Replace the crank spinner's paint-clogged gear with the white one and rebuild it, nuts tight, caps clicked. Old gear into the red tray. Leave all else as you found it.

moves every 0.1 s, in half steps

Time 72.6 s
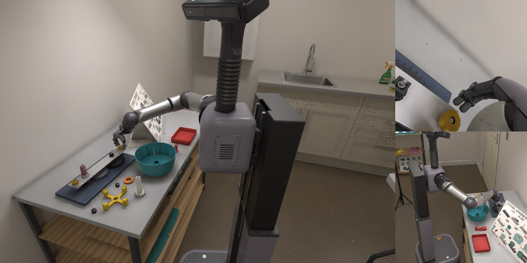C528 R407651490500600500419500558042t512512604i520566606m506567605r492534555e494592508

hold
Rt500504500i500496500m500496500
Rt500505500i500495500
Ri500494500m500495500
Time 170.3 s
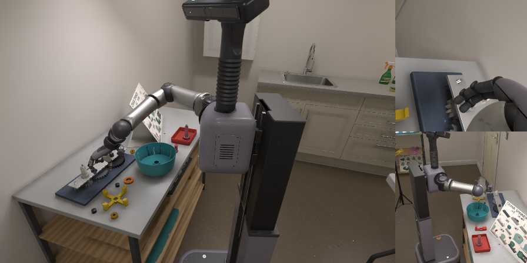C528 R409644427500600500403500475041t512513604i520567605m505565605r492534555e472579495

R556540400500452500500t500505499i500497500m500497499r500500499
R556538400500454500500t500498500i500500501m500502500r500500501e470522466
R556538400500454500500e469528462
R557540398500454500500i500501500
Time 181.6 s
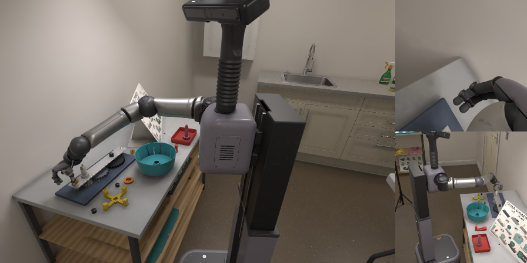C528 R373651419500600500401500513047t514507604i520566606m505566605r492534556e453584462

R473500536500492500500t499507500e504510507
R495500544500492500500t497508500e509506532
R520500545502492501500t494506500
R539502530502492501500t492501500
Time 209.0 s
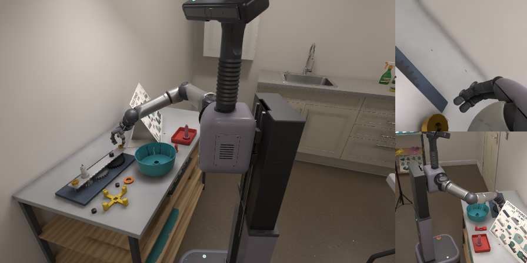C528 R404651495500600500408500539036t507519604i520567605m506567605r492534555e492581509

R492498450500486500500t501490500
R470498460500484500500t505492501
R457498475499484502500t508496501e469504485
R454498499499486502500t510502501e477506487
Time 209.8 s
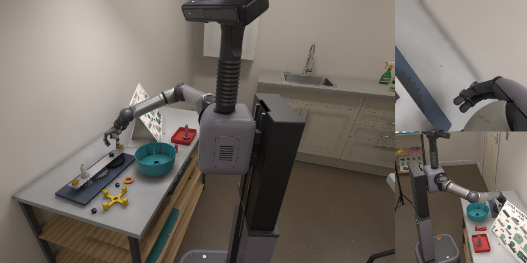C528 R396651493500600499403500523039t523515604i520567605m506567605r492534555e488582507

R544502519502486501500
R548502493502486501500t490498500
R541504468500486500500t489491501
R522502452500484500500t492485502
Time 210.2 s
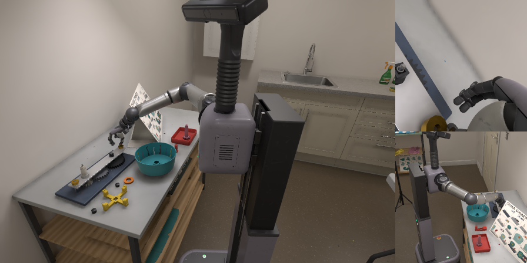C528 R402651494500600500401500516027t508527602i520567605m506567605r492534555e494582510

R501502446500484500500t498481503
R476500453500484500500t505481502
R460498467500486500500t511487502
R456498495500486500500t515497502
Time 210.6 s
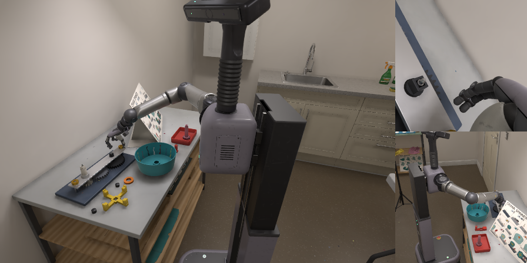C528 R400652488500600500400500507056t506498604i520567605m506567605r492534555e491581508

R461498518499486502500t513506501
R479500536499486502500t507512501
R502500542500486500500t499516500
R525500535500486500500t496515500
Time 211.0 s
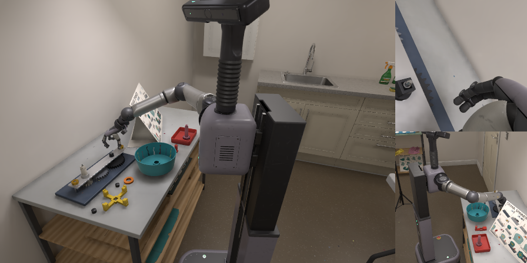C528 R397651490500600499400500499048t531506603i520567605m506567605r492534555e488581507

R539500522502486501500t490513500
R543502502502486501500t485508501
R537502486502484501500t481502501
R523502471500484500500t479496502
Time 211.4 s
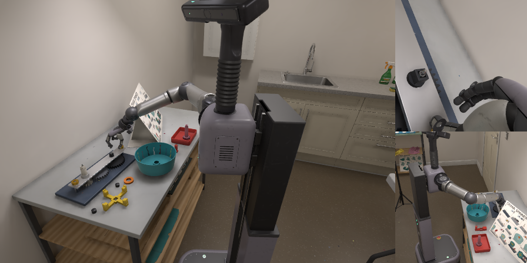C528 R402651489499600500400499492033t527521602i520567605m506567605r492534555e493581509

R504504466501484498500t479492502
R477504470500484500500t481493501e473506486
R461504482502484501500t481494499e461508482
R459502505502484501500t484497498e470510483
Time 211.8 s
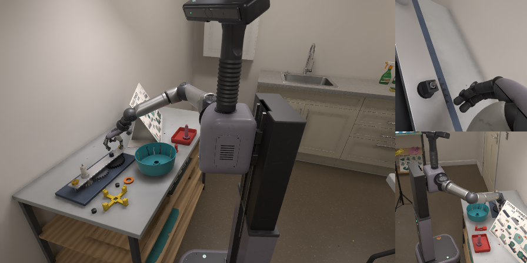C528 R400652485500600499401500484047t513507605i520567605m506567605r492534555e491582508

R465500525502486501500
R483500545500486500500t486507498
R500500550501484502500t482511498
R522500546501484502500t478512498
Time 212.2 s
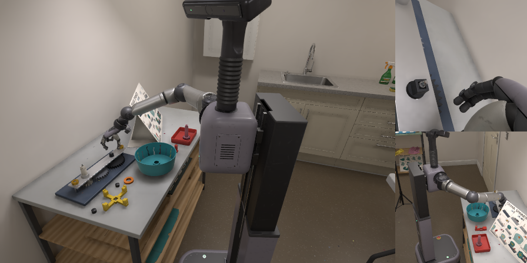C528 R397651487500600499402500478043t523511604i520567605m506567605r492534555e488583507

R542502535502482501500t475506498
R559502505500482500500t487499498
R556494485500484500500t506496501
R541496481t512495502
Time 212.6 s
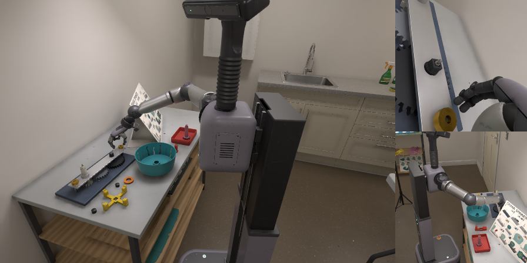C528 R405652491500600500405500468039t502515603i520567605m506567605r492534555e495582510

Rt513496502
hold
hold
Rt502500500
hold
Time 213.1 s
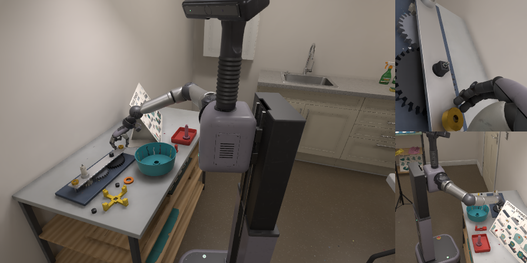C528 R407652490500600500406500467042t512512604i520567605m506567605r492534555e497582511

R494498492
R484498483
R477498472
R473498463
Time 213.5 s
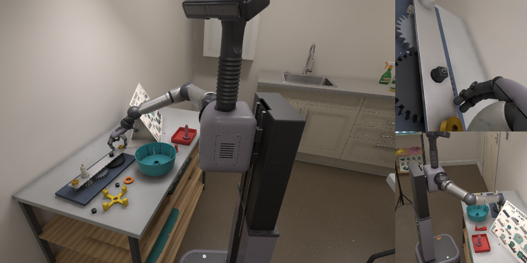C528 R405652488500600500406500467043t513511604i520567605m506567605r492534555e495582510

R468498466
R459498477
R455498497t499505500
R459498519t497507500
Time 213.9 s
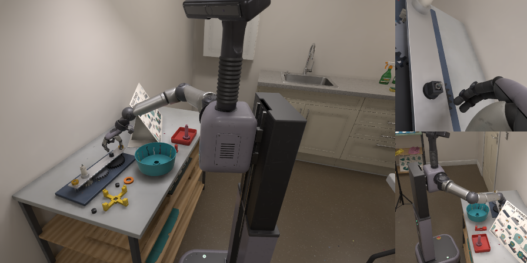C528 R399652484500600499406500467046t518508604i520567605m506567605r492534555e489582507

R477498537t495508500
R498500549t492506500
R523502542t491501500
R542502527t493497500e540504520
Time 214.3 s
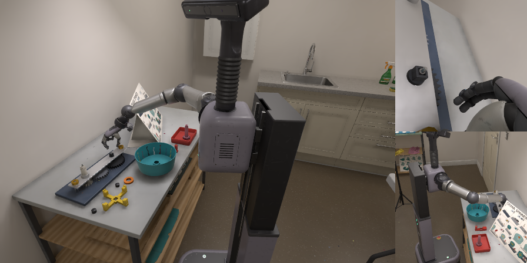C528 R398652491500600500406500467036t511518604i520567605m506567605r492534555e488583507

R548500501t495494500
R540498476t500495500
R522496461t503495500
R501498452t505496501
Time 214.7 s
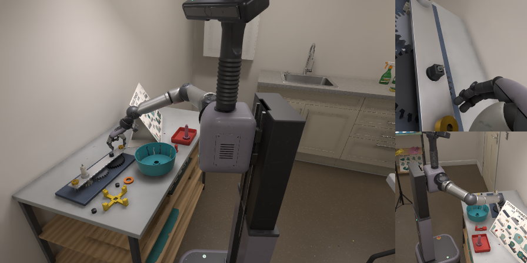C528 R404652489500600500406500467043t505512604i520567605m506567605r492534555e494583510

R479498458t508499501
R463498470t509503501
R454498493t507508500
R458500517t503511500
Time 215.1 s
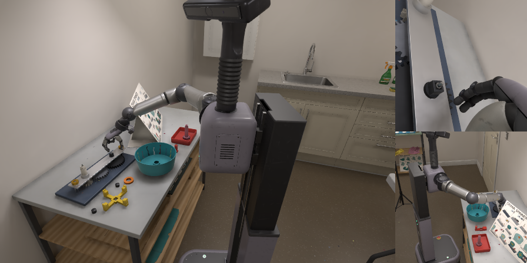C528 R399652484501600500406500467049t519505605i520567605m506567605r492534555e489583507

R475500536t499512500
R497500547t494509500
R521500544t492504500
R540502528t491499500
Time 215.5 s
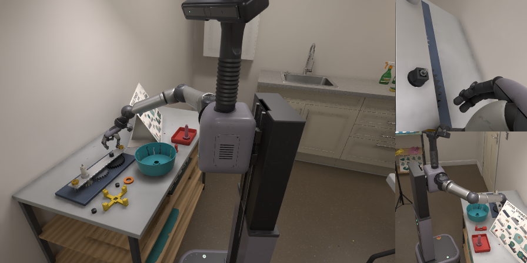C528 R398652490500600499406500467031t516523604i520567605m506567605r492534555e488583507

R546502505t492493500
R545502480t495489501
R535500458t499487501
R525498445t504488501
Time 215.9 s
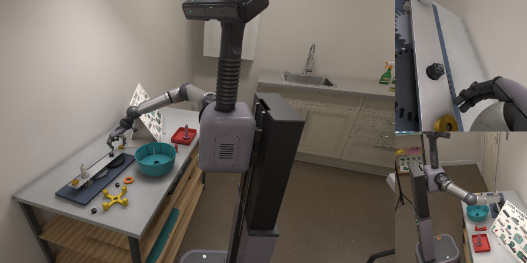C528 R404652489500600500406500467043t504512603i520567605m506567605r492534555e494582510

R516498465t508493501
R516498509t509498501
R514500537t504502500
R511498534t502504500
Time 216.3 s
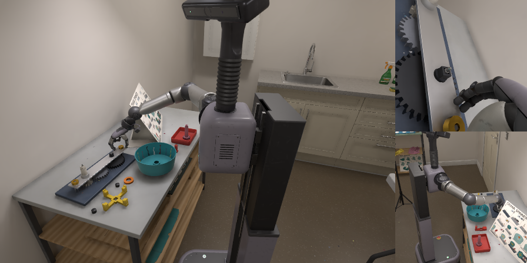C528 R406652489500600500406500467046t513509604i520567605m506567605r492534555e496582510

R506498516t500504500
hold
hold
hold
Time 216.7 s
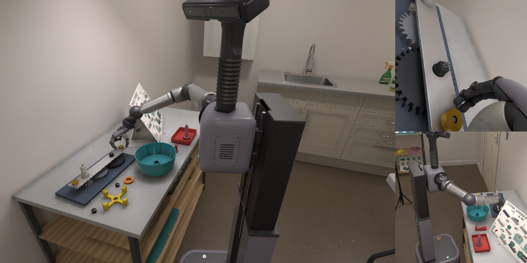C528 R407652490500600500406500467043t513512604i520567605m506567605r492534555e497582511

R501498498500484500500t500503500i500497500m500497500
R501498498500468500500t500507500e495512496
R501496498500454500500t500503500
R501498498500450500500t500509499i500495500m500496499
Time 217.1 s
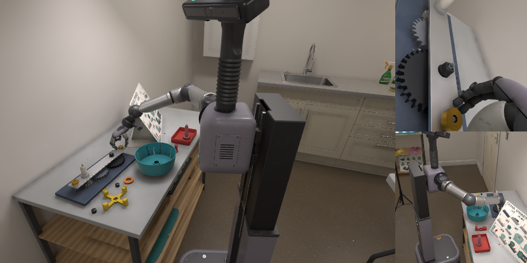C528 R407652490501600500413500451035t513516604i520564605m506564605r492534555e496583510

R501496498499448502500t500499500i500499500m500499500
R501496498499452502500
R501496498499464502500
R501498498m500501500
